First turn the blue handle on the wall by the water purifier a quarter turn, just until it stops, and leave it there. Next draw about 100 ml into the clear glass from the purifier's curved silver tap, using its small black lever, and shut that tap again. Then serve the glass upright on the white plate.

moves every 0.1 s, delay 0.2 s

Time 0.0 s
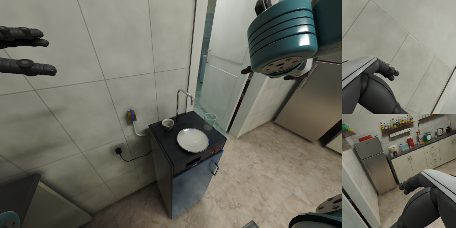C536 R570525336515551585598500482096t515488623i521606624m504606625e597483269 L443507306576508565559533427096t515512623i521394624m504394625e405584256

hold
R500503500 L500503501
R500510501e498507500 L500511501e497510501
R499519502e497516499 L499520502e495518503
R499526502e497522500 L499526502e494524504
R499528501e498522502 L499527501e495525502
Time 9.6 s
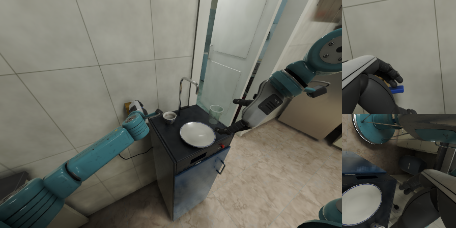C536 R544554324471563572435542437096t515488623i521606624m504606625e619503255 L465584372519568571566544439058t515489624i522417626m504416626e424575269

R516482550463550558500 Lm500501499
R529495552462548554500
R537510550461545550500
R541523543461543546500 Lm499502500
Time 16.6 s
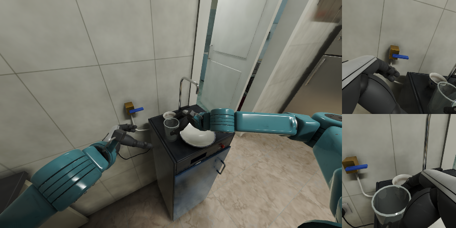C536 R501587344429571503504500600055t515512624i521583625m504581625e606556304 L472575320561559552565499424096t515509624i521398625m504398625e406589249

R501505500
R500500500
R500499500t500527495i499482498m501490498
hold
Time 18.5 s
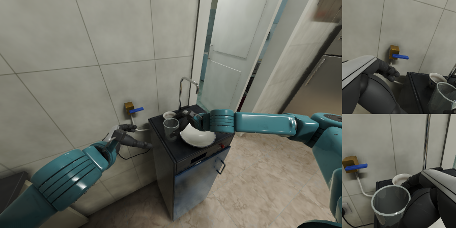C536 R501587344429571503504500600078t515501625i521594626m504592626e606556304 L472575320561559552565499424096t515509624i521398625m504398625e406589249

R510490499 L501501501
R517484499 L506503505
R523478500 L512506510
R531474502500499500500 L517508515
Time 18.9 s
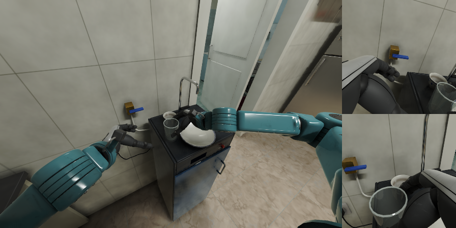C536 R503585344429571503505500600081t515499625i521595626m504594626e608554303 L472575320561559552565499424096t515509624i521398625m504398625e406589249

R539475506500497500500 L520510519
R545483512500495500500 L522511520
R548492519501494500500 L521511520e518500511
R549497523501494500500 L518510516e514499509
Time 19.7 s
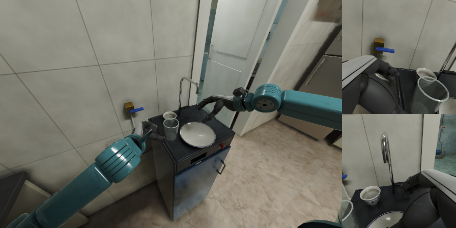C536 R534573352429571498495499600081t515499625i521594626m504594626e625541280 L486582332562559552565499424096t515509624i521398625m504398625e418591256

R518506546503489500500
R500508550503489500500
R485509550502490500500e464517549
R475510547502492500500
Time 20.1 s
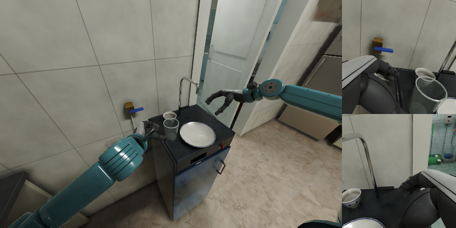C536 R550575370430571489480496598081t515499625i521594626m504594626e621544287 L487583333561559552565499424096t515509624i521398625m504398625e419591257

R471509543502493500500
R472510537502494500500
R476508532502495500500
R482506525501497499500
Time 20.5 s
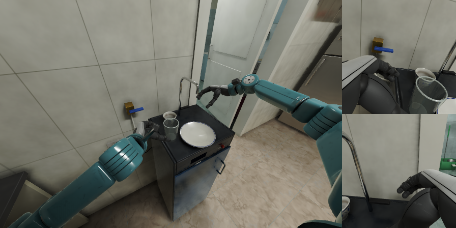C536 R542578389431570481467493594081t515499625i521594626m504594626e604551307 L487583333561559552565499424096t515509624i521398625m504398625e419591257

R487504518501498499500
R494502510
hold
hold
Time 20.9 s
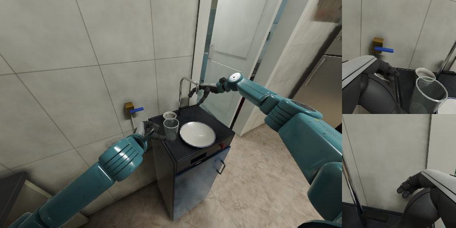C536 R534581399433571478462492592081t515499625i521594626m504594626e586553318 L487583333561559552565499424096t515509624i521398625m504398625e419591256

R500500500500500500500
hold
hold
L501500501t500499500i500501500m500501500
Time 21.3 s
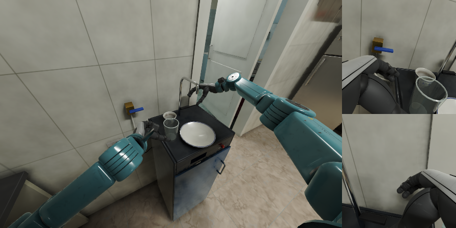C536 R533581401433571478461491592081t515499625i521594626m504594626e585553319 L487583333561559552565499424096t515509624i521398625m504398625e419591257

L506503505t500493500i500507500m500506500
L512505510
L515507513t500494500i500506500m500506500
L516507514501500500500t500494500i500507500m500505500
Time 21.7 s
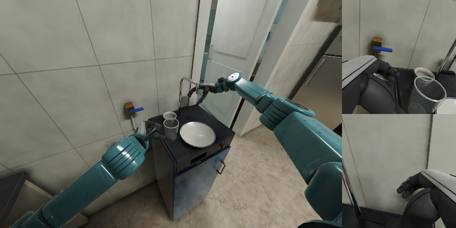C536 R533581401433571478461491592081t515499625i521594626m504594626e585553319 L488583334561559552565499424088t515505624i521402625m504401625e420591257

L516507514t500493500i500507500m500505500
L516506513t500493500i500507500m500505500e513496508
L513505511t500494500i500507500m500505500e508493508
L509504508t500494500i500507500m500505500e504493507
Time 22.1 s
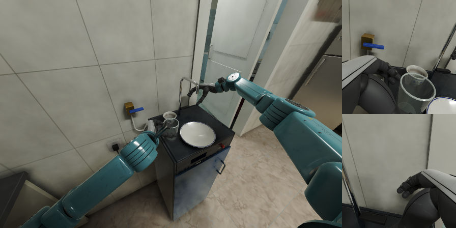C536 R533581401433571478461491592081t515499625i521594626m504594626e585553319 L495586340561559552565499424073t515497624i521410625m504407625e426591259

L505502505t500494500i500506500m500505500e502495504
Lt500495500i500506500m500505500
Lt499500500i500501500m500505500
Lt500501500m500505500
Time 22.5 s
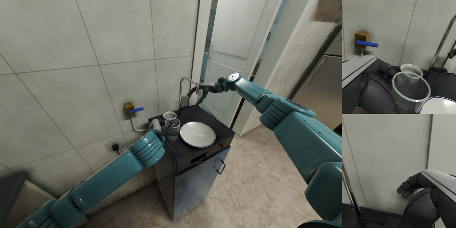C536 R533581401433571478461491592081t515499625i521594626m504594626e585553319 L499588343561559553565500424061t515491624i521417625m504413625e429588262

Lm500505500
Lm500505500
Lm500505500
Lm500505500
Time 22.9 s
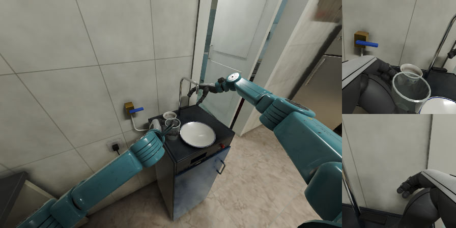C536 R533581401433571478461491592081t515499625i521594626m504594626e584553319 L499588343561559553565500424060t515493624i521417625m504419625e429588262

Lm500505500
Lt500493500i500504500m500501500
Lt501482499i500510500m500503499
Lt500491500i500505500m500501499
Lt500502500i500499500m500501500
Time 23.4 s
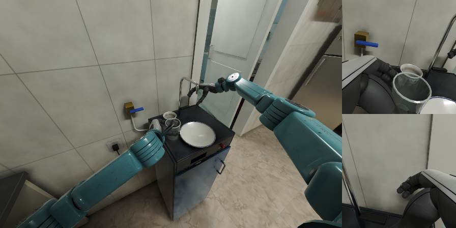C536 R533581401433571478461491592081t515499625i521594626m504594626e584553319 L499588343561559553565500424057t515492624i521419625m504423625e429588262

Lt500504500i500498500m500499500
Lt500504500i500497500
Lt500504500i500497500m500498500
Lt500504500i500495500m500494500
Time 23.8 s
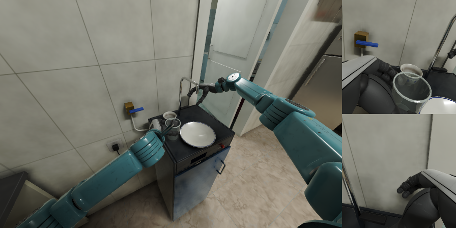C536 R533581401433571478461491592081t515499625i521594626m504594626e584553319 L499588343561559553565500424060t515494624i521417625m504422625e429588262

Lt500506500i500493500m500487500
Lt500503500
Lt500501500
Lt500499500
L502500500
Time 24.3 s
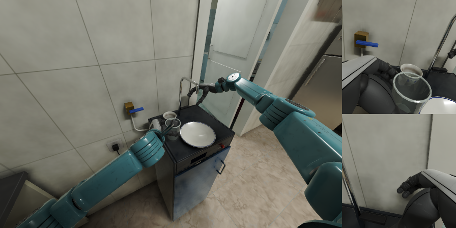C536 R533581401433571478461491592081t515499625i521594626m504594626e584553319 L499588343561559553565500424074t515499624i521410625m504411625e429588262

L506500501t500499500e502496504
L507500501e502494505
hold
hold
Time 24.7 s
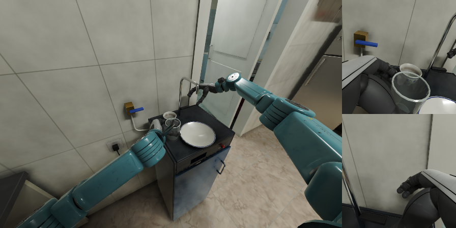C536 R533581401433571478461491592081t515499625i521594626m504594626e585553319 L500588343561559553565500424075t515498624i521409625m504408625e429587263

hold
Lt500494500i500505500m500505500
hold
Li500505500m500505500
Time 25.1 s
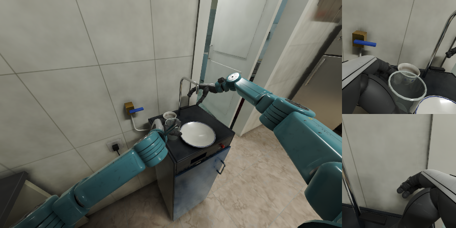C536 R533581401433571478461491592081t515499625i521594626m504594626e585553319 L501588344561559553565500424074t515498624i521409625m504408625e430586264

Lt500495500i500505500m500505500
Lt500495500i500505500m500505500
Lt500495500i500505500m500505500
Lt500501500i501500500m500505500
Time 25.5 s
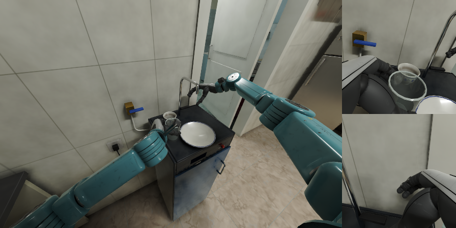C536 R533581401433571478461491592081t515499625i521594626m504594626e584553319 L501588344561559553565500424061t515492624i521415625m504415625e430586264

Lt500495500i500503500m500501500
Lt501484499i500509499m500504499
Lt501473496i499516498m500506498
Lt502472496i499517498m500508498
Lt502472495i499518497m500510498
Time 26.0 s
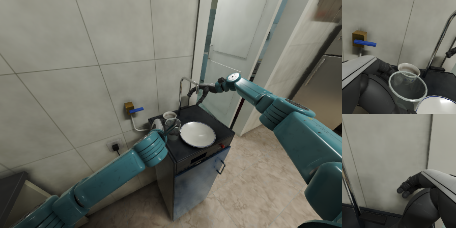C536 R533581401433571478461491592081t515499625i521594626m504594626e584553319 L501588344561559553565500424057t515490624i521418625m504418625e429587264

hold
hold
Rt500505500i500495500m500495500 L500491500i500518498e497490506
Rt500510500i500490500m500489500 L501481501e494479512
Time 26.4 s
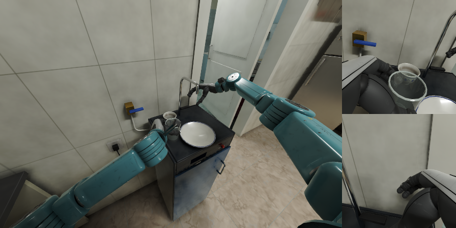C536 R533581401433571478461491592081t515499625i521594626m504594626e584553319 L501588344561559553565500424056t515489624i521418625m504418625e429587264

Rt500511500i500489500m500488500 L506475504501503500500e493469517
Rt500511500i500489500m500488500 L513476508500505500500e496464518
Rt500510500i500489500m500488500 L521485515500508500500e501464517
Rt500510500i500489500m500493500 L528495519500511500500e507466515
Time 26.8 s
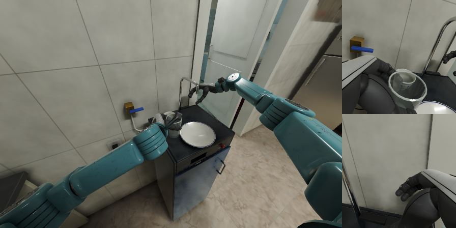C536 R533581401433571478461491592061t515508625i521584626m505584626e585553319 L502581345563559551563500423056t515489624i521418625m504418625e428579268

Rt500509500i500495500m500494500 L530501522500513500500e511468514
Rt500499500m500499500 L531501522500513500500e515469512
Rt500506499i500494499m500494499 L530501521500512500500e519470510
Rt500501500i500498500m500498500 L527500519500511500500e521472508
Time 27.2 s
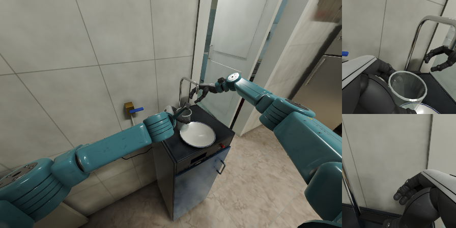C536 R533581400433571478461491592040t515519625i521574626m505574626e584552319 L514578353570559541550500414056t515489624i521418625m504418625e430565274

Rt500505499i500496499m500498499 L521500515501509500500e519481505
Rt501511498i499493499m500497499 L515500511501507500500
Rt500501500i500501500m500501500 L509500506
hold
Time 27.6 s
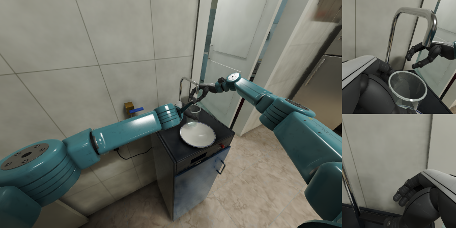C536 R533581401433571478461491592034t515522624i521570625m505571625e584553319 L524579359575559530537500407056t515489624i521418625m504418625e439554278

hold
hold
hold
R495505497t500501500i500499500m500499500
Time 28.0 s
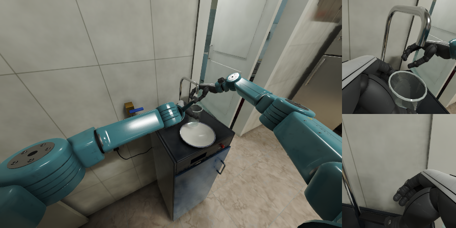C536 R533581401433571478461491592034t515523624i521572625m505572625e584553319 L526579360575559529536500407056t515489624i521418625m504418625e441553278

R490511494t500507499i500496499m500498499
R488514493t500502500i500498500m500498500
R488513494t500504500i500498500
R488513494t501511498i499493499m500496500
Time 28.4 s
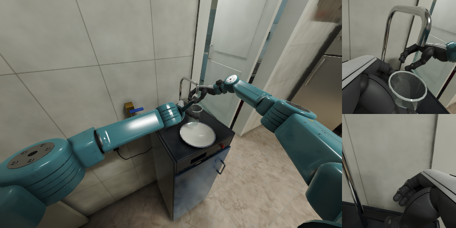C536 R530584399433571478461492592030t515525624i521570625m505571625e586554318 L526579360575559529536500407056t515489624i521418625m504418625e441553278

R488513493t500499500i500501500m499500500
R490512494t500506498i500496499m500497499
R492509495t499494501i500502501m500499500
R496505496
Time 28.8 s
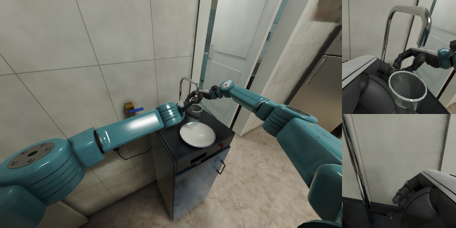C536 R525590396433571478461491592022t516530623i521567625m504569625e587557317 L526579360575559529536500407056t515489624i521418625m504418625e441553278

R500502495m500500501
R504501492500501500500e514495493
R506500488500502500500e520495490
R507500485500503500500
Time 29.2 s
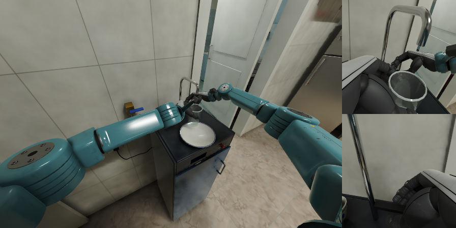C536 R524592394433571478461491592026t515526624i521568625m504568625e589559316 L526579360575559529536500407056t515489624i521418625m504418625e441553278

R507500483500504500500
R505501480499505500500i500491498m500490497
R503501479499505499500i500487498m500486496
R500502479499505499500i500484497m500484495
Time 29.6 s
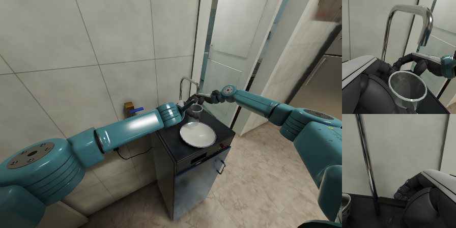C536 R527591390431571483467490594037t515526624i521578627m504578628e597557311 L526579360575559529536500407056t515489624i521418625m504418625e441553278

R497501480499504500500i500482497m501483495
R497501484i499481496m501483494
R497502489i499481496m501483494
Ri499481496m501483494
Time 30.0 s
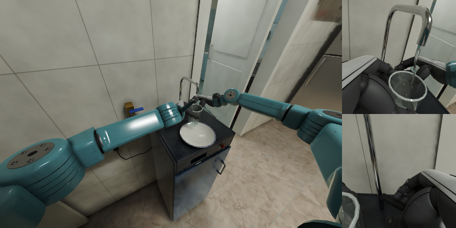C536 R527591384430571489475490596034t515526624i522574626m503574627e605554305 L526579360575559529536500407056t515489624i521418625m504418625e441553278

Ri499481495m502483494
Ri499481495
Ri498481495
Ri498481495
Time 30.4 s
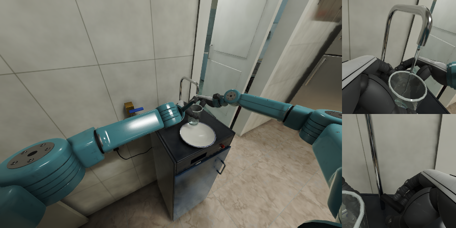C536 R527591384430570490475490596029t515526624i522571626m504569626e606554305 L526579360575559529536500407056t515489624i521418625m504418625e441553278

Ri498481495
Ri498481495
Ri498480495
hold
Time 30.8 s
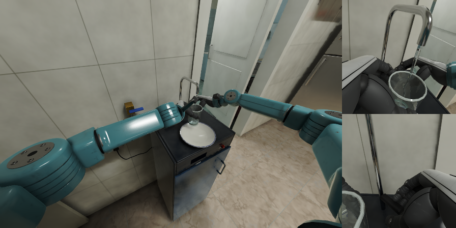C536 R527591384430570490475490596028t515526624i522570626m504567625e605554305 L526579360575559529536500407056t515489624i521418625m504418625e441553278

hold
Ri498480494
Ri498479494m501489494
hold
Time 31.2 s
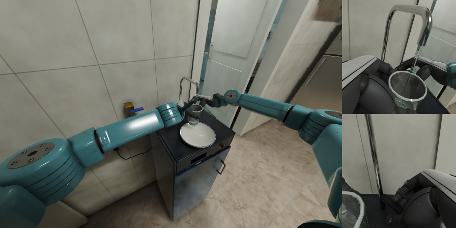C536 R527591384429570490476490596027t515526624i522570626m504567626e605554305 L526579360575559529536500407056t515489624i521418625m504418625e441553278

Ri498479493
Rm501490494
Ri498478493
hold
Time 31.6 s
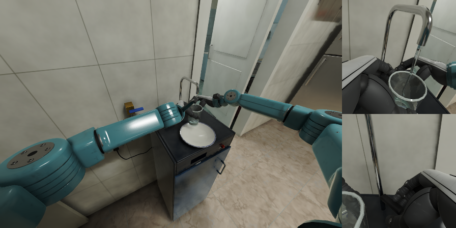C536 R527591384429570490476490596027t515526624i521569626m504567625e606554305 L526579360575559529536500407056t515489624i521418625m504418625e441553278

hold
Rm502491494
Ri499478492
Ri499478492m501492495
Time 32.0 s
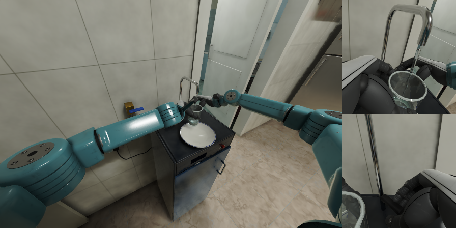C536 R527591384429570490476489596027t515526624i521569626m503566625e606554305 L526579360575559529536500407056t515489624i521418625m504418625e441553278

Rm500493497
Ri500480493m500494498
hold
Ri500481493m500495499 Lt501472495m501509499
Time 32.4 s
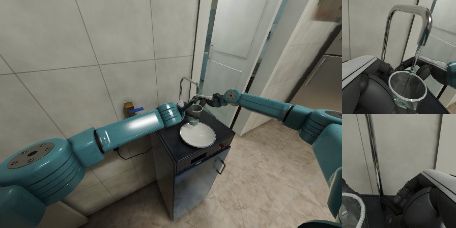C536 R527590384429570490475489596025t515526624i519566625m505565623e606554305 L526579360575559529536500407056t515489624i521418625m504418625e441553278

Ri500481493
Ri500482494m500496500
Rm500497500
Rm500497500
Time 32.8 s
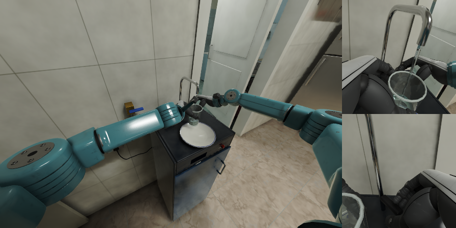C536 R527590384430570490475489596025t515526624i520566625m505565623e606554305 L526579360575559529536500407056t514488624i522418625m505418625e441553278

Rm500498500
Ri500483494
Ri500483495m500499500
Lt504473495i498519497
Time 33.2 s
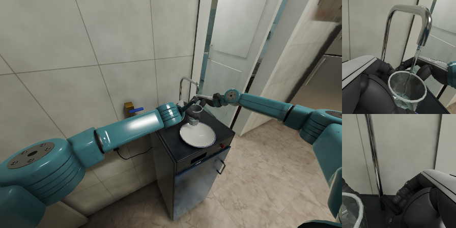C536 R527590384430570490476489596025t515526624i520566625m505565624e606554305 L526579360575559529536500407056t513488624i522418625m505417625e441553278

Ri500483495m499500500
Ri500484495
Rm499501500
Ri500484495m500501501
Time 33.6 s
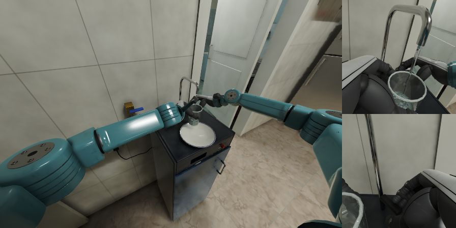C536 R527590384430570490476489596025t515526624i521567625m504566625e606554305 L526579360575559529536500407056t514489624i521418625m504418625e441553278

Rm500501501
Ri500484495m501502500
hold
R496504493498498499500m500501500
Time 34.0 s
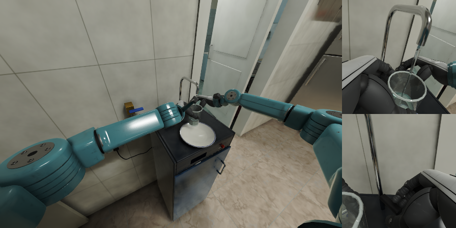C536 R527590384430570490476490596026t515526624i521567625m504567626e606554305 L526579360575559529536500407056t515489624i520418625m504418625e441553278

Ri500485495
hold
Ri499485495
hold
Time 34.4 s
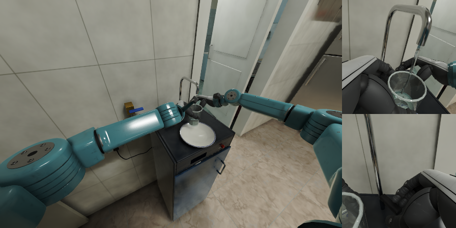C536 R527590384430570490476490597027t515526624i522567625m504568625e606553305 L526579360575559529536500407056t515489624i520418625m504418625e441553278

hold
Ri499485495
hold
Ri499486496
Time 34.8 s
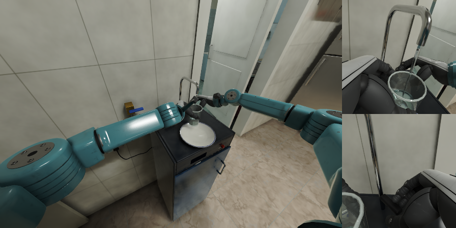C536 R527590384430570490476490596027t515526624i522567625m504568625e606553305 L526579360575559529536500407056t515489624i520418625m504418625e441553278

hold
R496505494
hold
hold
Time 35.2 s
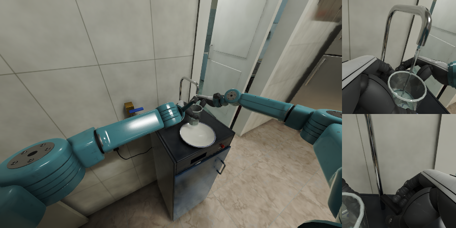C536 R527590384430570490476490596027t515526624i521567625m504568625e606553305 L526579360575559529536500407056t515489624i520418625m504418625e441553278

Ri499486496
hold
hold
hold
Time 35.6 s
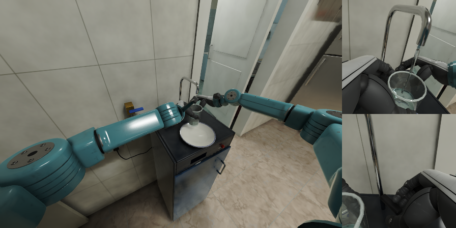C536 R527590384430570490476490596027t515526624i521567625m504568625e606553305 L526579360575559529536500407056t515489624i520418625m504418625e441553278

hold
hold
R496505496i499487496
R496505503
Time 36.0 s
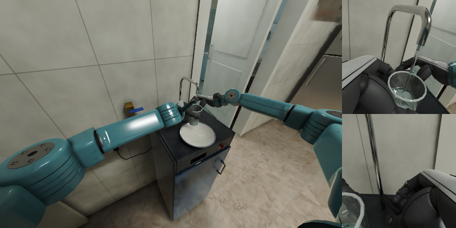C536 R527590384430570490476490596027t515526624i521567625m504568625e606553305 L526579360575559529536500407056t515489624i520418625m504418625e441553278

R495505512498497499500
R496506519499496499500
R497504523500496499500i500496499
R497501525500496500500i500504502
